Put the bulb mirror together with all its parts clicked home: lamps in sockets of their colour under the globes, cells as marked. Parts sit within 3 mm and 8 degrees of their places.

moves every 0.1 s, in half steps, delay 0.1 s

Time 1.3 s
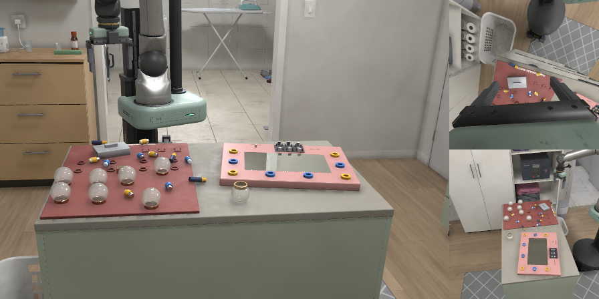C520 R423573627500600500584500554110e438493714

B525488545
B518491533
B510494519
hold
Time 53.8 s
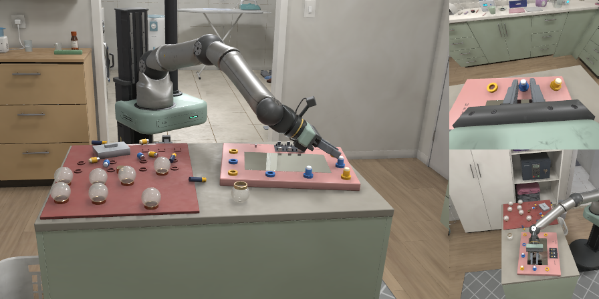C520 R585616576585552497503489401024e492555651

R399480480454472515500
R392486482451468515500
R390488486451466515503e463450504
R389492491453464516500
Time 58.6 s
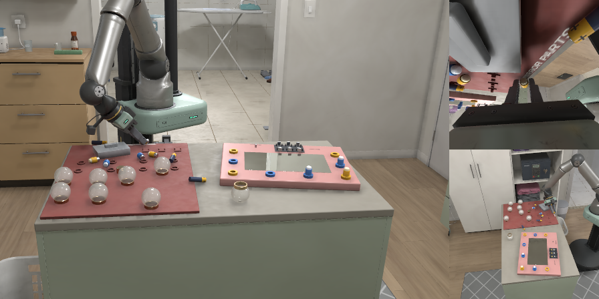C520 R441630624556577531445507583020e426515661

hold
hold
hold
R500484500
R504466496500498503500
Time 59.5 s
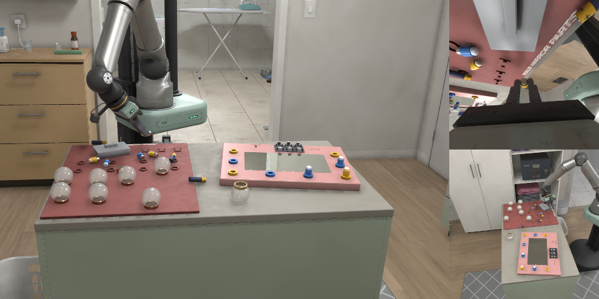C520 R447619618542585533437502577016e436510667

R573478429482472538500
R578484430477474536500
R585488434476476532500e578512498
R589490438474476528500
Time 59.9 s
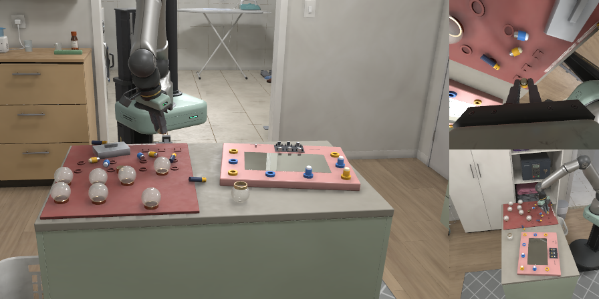C520 R463614603510596524423492563016e453512666

R592492444474476525500
R596494449474478522500
R601496455472480518500
R603498462472480515500
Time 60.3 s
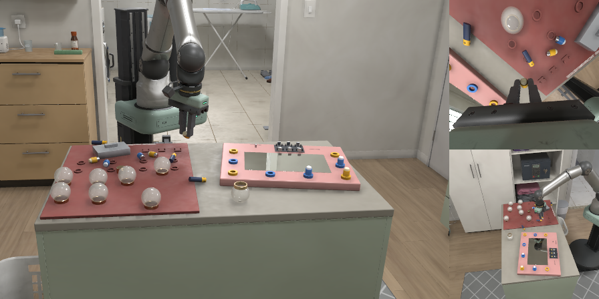C520 R484612590489599505415488551016e468516666

R603498467472480515500
R608498471472480512500
R609500478472482510500
R610500484473482508500
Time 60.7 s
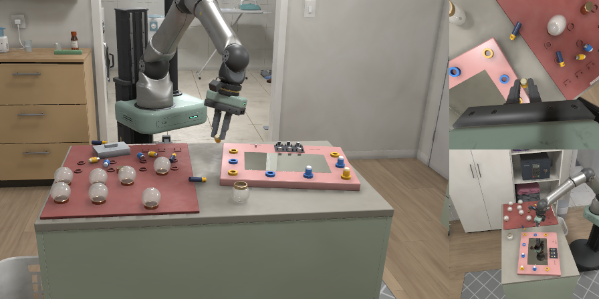C520 R508611584479596482409488540016e482522669

R611500491475482507500e569532525
R610502495473484505500
R612502502475484504500
R611502507475482504500
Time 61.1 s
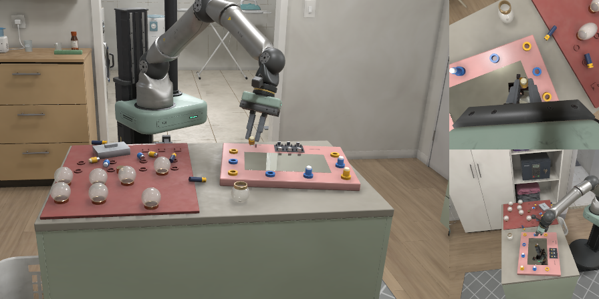C520 R533611582478589461405490530016e497530674

R611502512475484501500
R610504519476484500500
R609504524476484500500
R609504529477484498500
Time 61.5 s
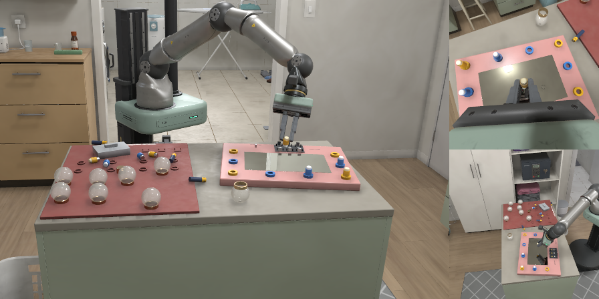C520 R558612585483580443402493519016e509538681

R606506535479484497500
R599508537479484497500
R591508537480486495500
R579510535483488495500
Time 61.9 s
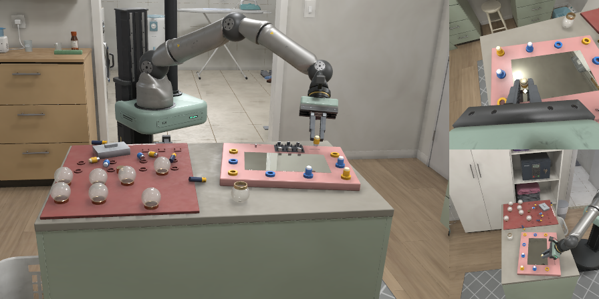C520 R581613593493570429400498508016e518547690

R555518526489492498500
R533526517493496499500
R514524508
R504518501
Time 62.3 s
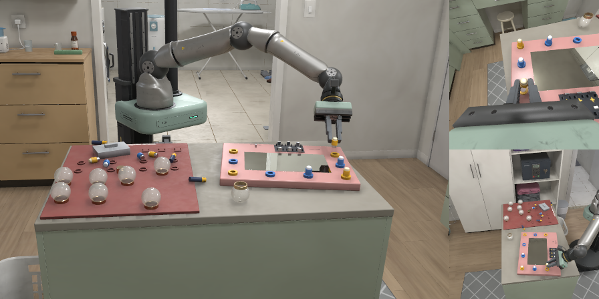C520 R592618598498564423400500503016e522554693

R500510500500498500500
hold
hold
hold
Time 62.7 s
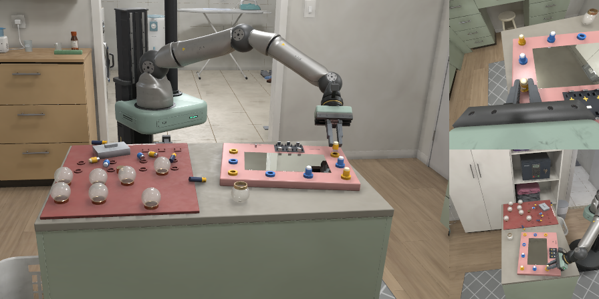C520 R592619598498564423400500502016e523554693

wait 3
R500506497
R500510497
R500514500
R500514500
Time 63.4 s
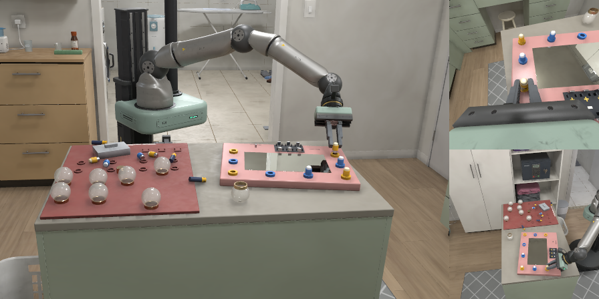C520 R592621598498564423400500502016e523555693

R500510500
hold
hold
R500510500
